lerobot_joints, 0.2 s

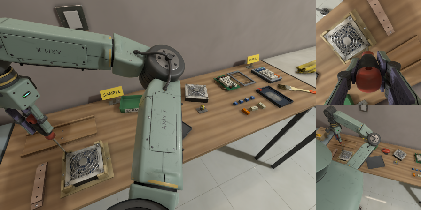R joints 31 108 -66 110 -64 105 -63, 587 197 211, 0 0 -100, 52 86 0, 31. Torso joints 606. Base. Head -20 44. Camera 233 -28 539, 68 -25 -70, -34 -94 0
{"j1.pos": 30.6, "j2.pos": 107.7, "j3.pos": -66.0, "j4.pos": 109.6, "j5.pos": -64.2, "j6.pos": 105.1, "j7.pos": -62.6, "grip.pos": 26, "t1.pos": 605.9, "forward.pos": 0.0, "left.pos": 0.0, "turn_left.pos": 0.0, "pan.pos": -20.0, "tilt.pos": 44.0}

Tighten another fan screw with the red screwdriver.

{"j1.pos": 30.8, "j2.pos": 107.8, "j3.pos": -66.0, "j4.pos": 109.9, "j5.pos": -63.9, "j6.pos": 104.9, "j7.pos": -91.7, "grip.pos": 18, "t1.pos": 606.3, "forward.pos": -0.2, "left.pos": 0.1, "turn_left.pos": 0.0, "pan.pos": -20.0, "tilt.pos": 44.0}
